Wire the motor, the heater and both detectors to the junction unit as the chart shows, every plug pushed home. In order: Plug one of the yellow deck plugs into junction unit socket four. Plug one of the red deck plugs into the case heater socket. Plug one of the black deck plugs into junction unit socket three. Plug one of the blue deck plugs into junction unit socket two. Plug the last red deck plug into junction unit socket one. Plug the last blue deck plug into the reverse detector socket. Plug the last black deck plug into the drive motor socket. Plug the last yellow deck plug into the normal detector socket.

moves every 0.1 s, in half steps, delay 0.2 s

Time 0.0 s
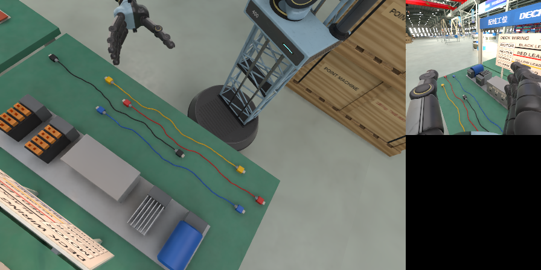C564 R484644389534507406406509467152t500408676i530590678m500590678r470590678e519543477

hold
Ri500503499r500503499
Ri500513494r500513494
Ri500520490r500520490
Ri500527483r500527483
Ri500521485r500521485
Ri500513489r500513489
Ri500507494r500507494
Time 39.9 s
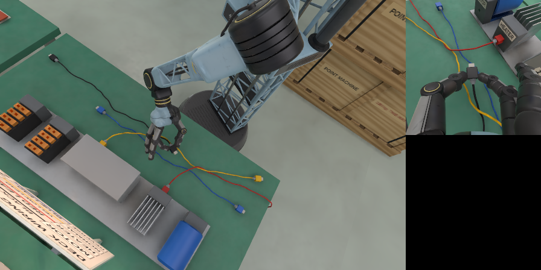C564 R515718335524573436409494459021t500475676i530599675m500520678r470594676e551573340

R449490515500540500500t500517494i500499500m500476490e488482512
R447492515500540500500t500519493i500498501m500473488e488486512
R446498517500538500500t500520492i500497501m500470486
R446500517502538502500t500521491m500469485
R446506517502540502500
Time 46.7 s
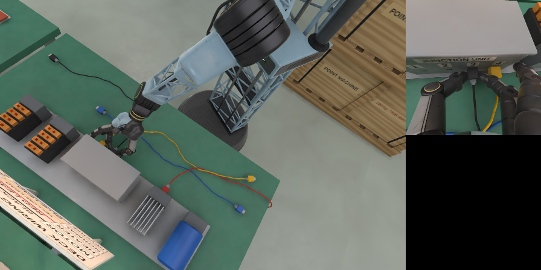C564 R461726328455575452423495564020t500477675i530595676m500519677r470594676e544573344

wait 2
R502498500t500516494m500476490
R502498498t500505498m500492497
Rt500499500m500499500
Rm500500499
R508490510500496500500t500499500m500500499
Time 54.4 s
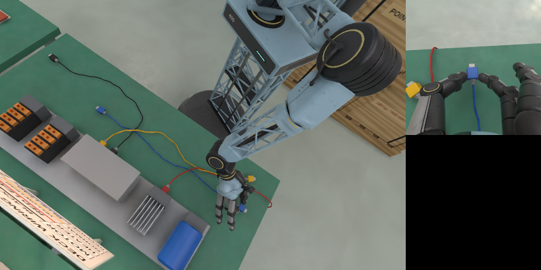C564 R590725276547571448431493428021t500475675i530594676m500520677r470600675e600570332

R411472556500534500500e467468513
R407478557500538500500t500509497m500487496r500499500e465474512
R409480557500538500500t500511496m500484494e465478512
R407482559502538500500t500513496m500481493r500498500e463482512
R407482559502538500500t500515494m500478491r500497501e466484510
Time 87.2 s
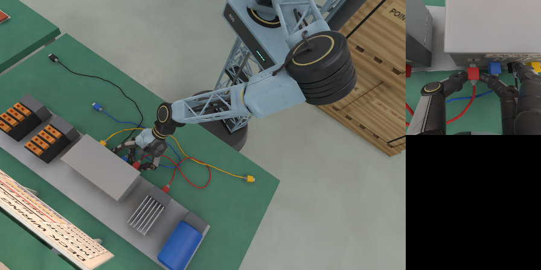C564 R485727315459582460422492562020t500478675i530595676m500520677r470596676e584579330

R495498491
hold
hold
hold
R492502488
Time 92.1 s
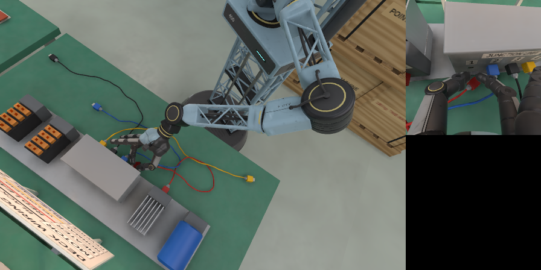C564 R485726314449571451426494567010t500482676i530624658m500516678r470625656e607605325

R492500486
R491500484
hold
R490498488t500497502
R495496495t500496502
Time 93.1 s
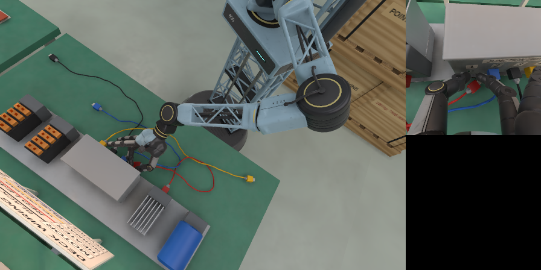C564 R483726312452573450424495565011t500482676i530624658m500516678r470625656e603602325

R500500502
hold
hold
R503498505500506498500t500499500m500501500
R508496512503512496500t500498500m500502500
R515494517505520497500t500496500m500504500
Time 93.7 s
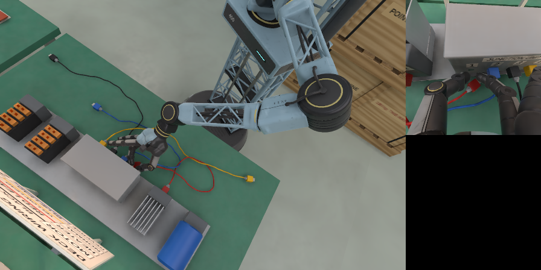C564 R484726313452572450425495566011t500482676i530624658m500516678r470625656e603602325

R523494522505528495500t500498500m500502500e525458506
R526496517505534493500t500496500m500504500e533464508
R523498510507538493500t500498500m500502500e535464508
R520502501510540492500t500497500m500503500e525464508
R517504497510540492500e503454509
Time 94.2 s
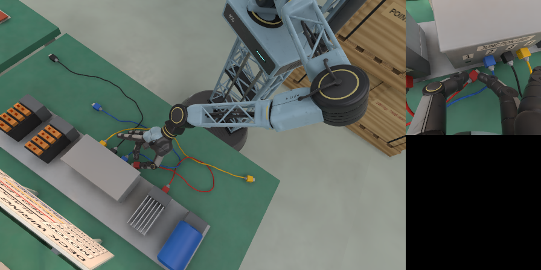C564 R488725318447576464440496580019t500478676i530624658m500520678r470625656e608595326

R513504494510540492500t500498500m500502500e480446509
R512504492507538493500
R510504490507534493500
R510506492507528493500t500499500m500501500
R503502492505520495500
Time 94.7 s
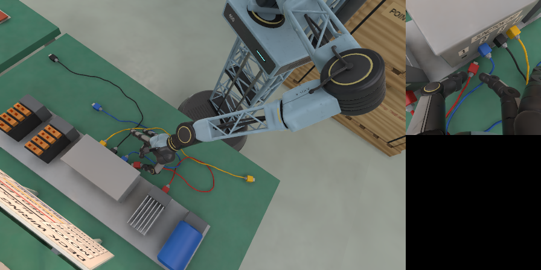C564 R492726317444582488470494595024t500475676i530624658m500523678r470625656e608584328

R503502496503514496500
R502500498
R500500498500504498500
hold
hold
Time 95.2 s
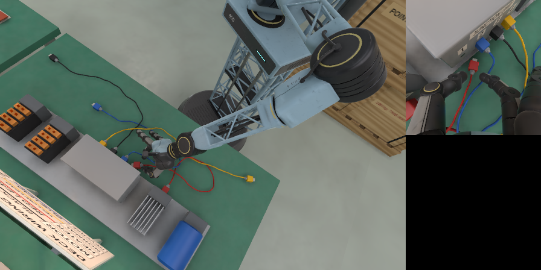C564 R493727316445583497483491598025t500475676i530624658m500523678r470625656e597575330

hold
hold
R496512499t500502499m500498499r500500501
R492526499t500505499i500499501m500492498r500497503
R492534501t500501500i500501499m500499500r500500501
R494530501t500505499i500499501m500492498r500497502
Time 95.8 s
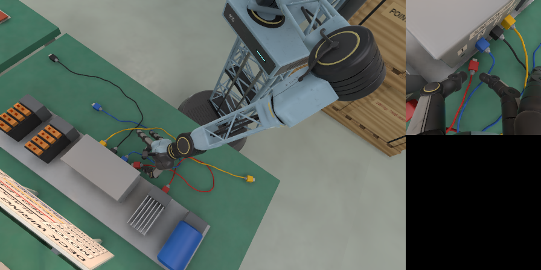C564 R493727316445584498483492598025t500475676i530624658m500523678r470625656e595574330

R498524502t500500501i500501499m500502501r500501499
R498520502m500501501
R500516500t500503501m500499502
R500508500t500505500m500496500
Rt500505500m500495500
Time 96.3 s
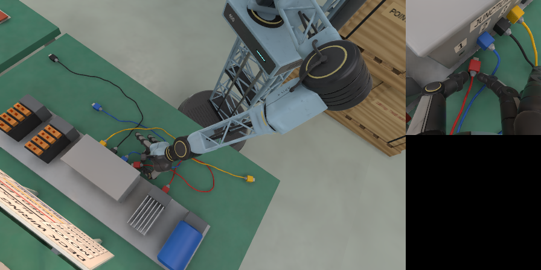C564 R492735316445584498483491598018t500478676i530623659m500519677r470621660e594582328

Rt500505500m500494500
R500504502502500500500t500505500
R502504502t500501500m500499499
R509500508502500502500t500508497i500500499m500487494r500501499
R518496515499500504500t500516493i500496503m500475488r500497502
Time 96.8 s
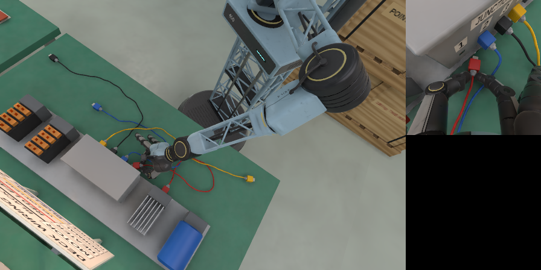C564 R492735316445584498483492598008t500483676i530623659m500514679r470622660e595583328

R523494518499500504500t500520490i500493506m500469484r500494505
R523494518499500506500t500514494i500493505m500478490r500492506e565524497
R521500518t500508497i500494505m500487495r500493505e565532497
R522506516501500504500e561536498
R516506511501500504500i500493504m500488495e543528499
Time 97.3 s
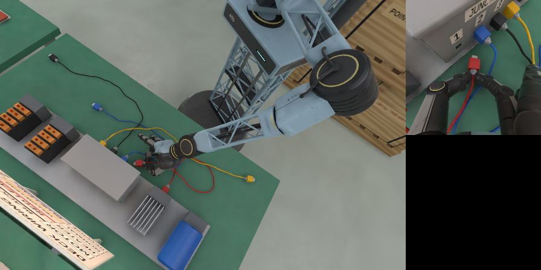C564 R495734319443582497484492598000t500486675i530614666m500510677r470613667e604586328

R509504508t500508497r500503498
Rt500502498i500501499m500495497r500505496
Rt500491500i500513491m500509500r500513490
Rt500484500i500516489m500519501r500512491
Rt500483501i500514489m500520502r500519485
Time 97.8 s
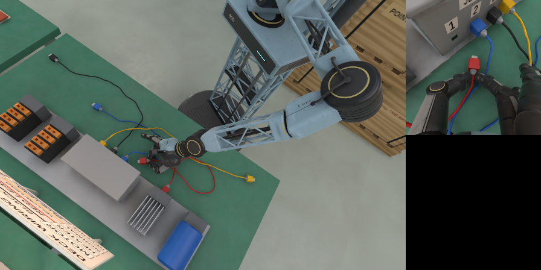C564 R499735321441581498484491598001t500486675i530605671m500510677r470606671e614591327

Rt500486501i500508493m500518501
Rt500489501m500512500r500510492
Rt500491501m500508500
Rr500500499
Rm500502500
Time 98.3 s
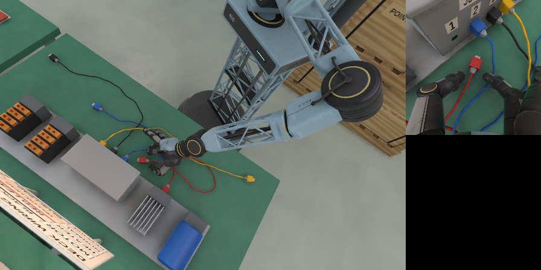C564 R499735321441581498484491598040t500469675i530624658m500533678r470624657e614591328

Rm500500501
R500504500500500500500m500499500r500501500
Rt500497500m500498500
Rt500498501m500497500
hold
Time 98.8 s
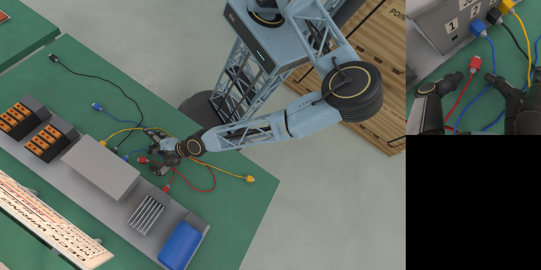C564 R499735321441581497484491598046t500466676i530624657m500535678r470625656e614591328

Rm500498500
Rt500499501
Rm500499500
R498504500502502500500
R498504500502508498500t500499501
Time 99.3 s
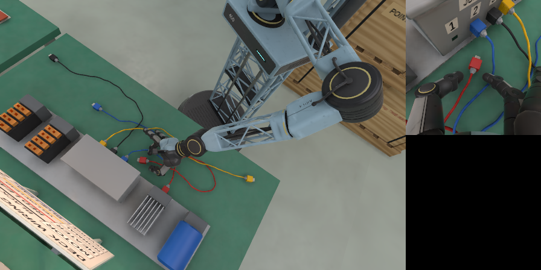C564 R499735321441581497484492598041t500466676i530624657m500531678r470625657e615592328

R498504500502518498500
R494504497502526498500
R494504497502534498500t500498501m500502501
R495504495503538496500e374444513
R495502495503538496500
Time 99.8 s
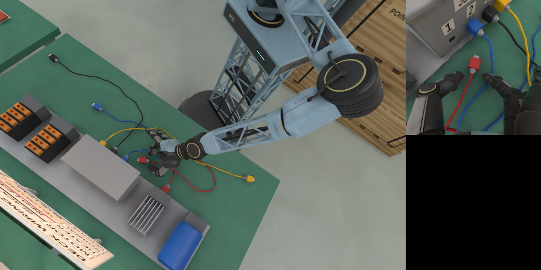C564 R499735321441581503493491599040t500467676i530624657m500530678r470625657e607586328

R492502497503536496500m500501500
R494502497503528496500t500498500e412482515
R492502499502518498500e429488514
R486502502502510498500t500499500m500501500e450494510
R483502503e469500505
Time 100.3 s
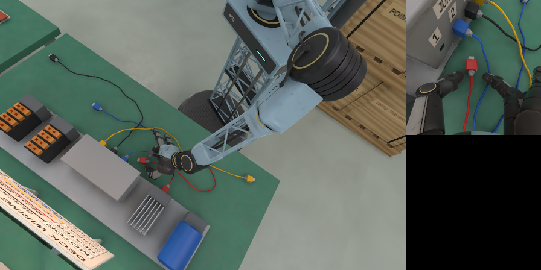C564 R498735320446582520522490597041t500467676i530624657m500530678r470625657e583576331

R481502503t500501500m500499500e475502504
R483500505t500501500
R485500505t500501500
Rt500501500
hold
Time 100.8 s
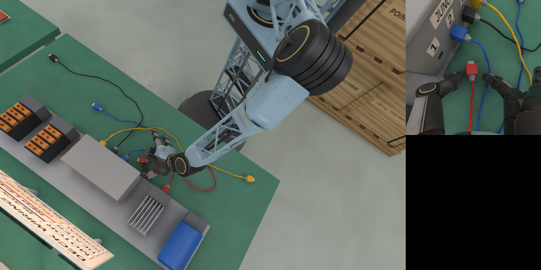C564 R494734320448582523526490596039t500467676i530624657m500530678r470625657e575575332

hold
Rt500503500m500496500
Rt500507500m500493500
Rt500510500m500490500
Rt500511500m500494500
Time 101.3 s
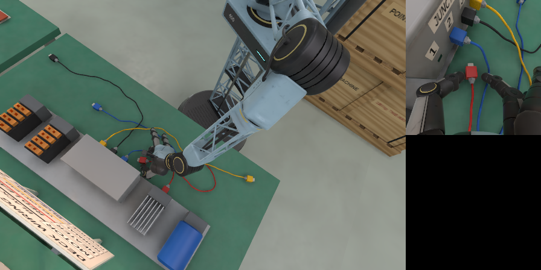C564 R493734321448582524527489596035t500469676i530624657m500527678r470625657e574575332

Rt500505500m500495500
Rt500504498i500499501m500491497r500499501
Rt500512495i500494505m500478491r500496503
Rt500520491i500493506m500468485r500492506
Rt500522491i500492506m500467484r500493506
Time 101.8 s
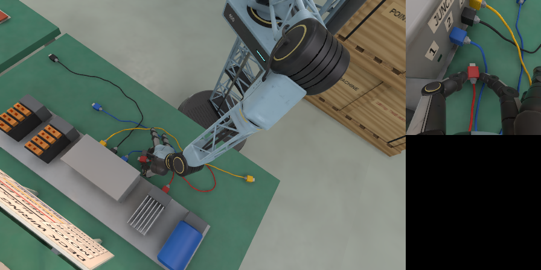C564 R493735321448582524527489596022t500476676i530624657m500521678r470624657e574575332

Ri500492506r500492506
Ri500492506r500492506
Ri500492505r500492506
R500494502i500492505r500492505
R503484505i500492505r500492505
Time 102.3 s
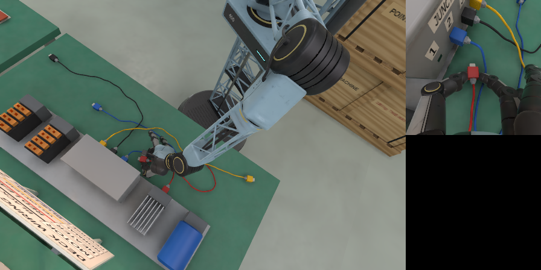C564 R493735321448582524526489596020t500477675i530612667m500520678r470612667e574575332

R507472509i500492505r500495503
R508464514i500492504r500495503
R508464514i500493503
R507470509
R505480507i500497502
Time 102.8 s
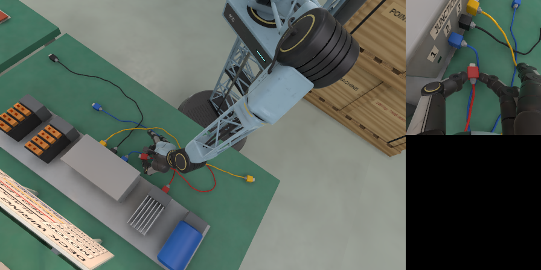C564 R494729323448582523526490596020t500477675i530599674m500520678r470603673e575571334

R501488504
hold
R500498502
hold
hold
R500500500
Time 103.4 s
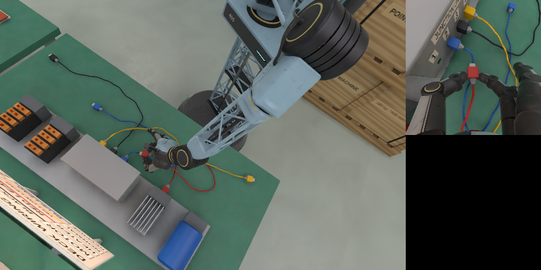C564 R495725324448582524526489596020t500477675i530595677m500520678r470601674e576566335

Re483496505
Re472492509
Re463486514
Re463488514
R502500500e461488516
Re459490515
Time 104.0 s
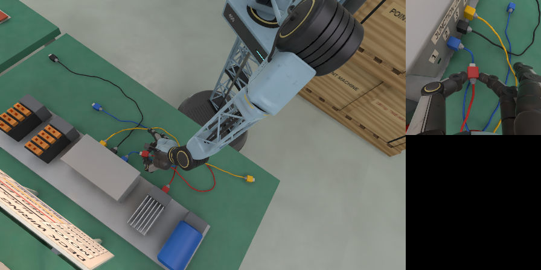C564 R495725324448582524527489596020t500477675i530595677m500520678r470601674e572565337

Re456490517
Re454492518
Re454494518
R500500500e454494520
Re454494520
